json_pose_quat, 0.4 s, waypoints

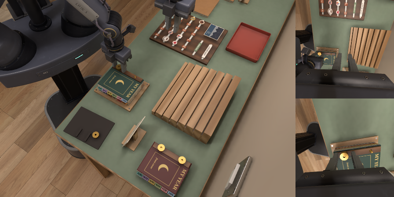R 271 182 876, 0 1 -100, 94 33 0, 39. L 383 346 1089, 0 0 -100, 91 41 0, 18. Base. Camera 827 -42 1654, -41 26 -87, 56 83 -1
{"right": {"position": [0.271, 0.182, 0.876], "rotation": [0.001, -0.579, -0.815, -0.003], "gripper": 0.039}, "left": {"position": [0.383, 0.346, 1.089], "rotation": [0.001, 0.543, 0.840, 0.002], "gripper": 0.018}, "base": [0.000, 0.000, 0.000]}

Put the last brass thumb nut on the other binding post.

{"right": {"position": [0.287, 0.162, 0.905], "rotation": [-0.003, -0.513, -0.858, -0.002]}, "left": {"position": [0.382, 0.346, 1.090]}}
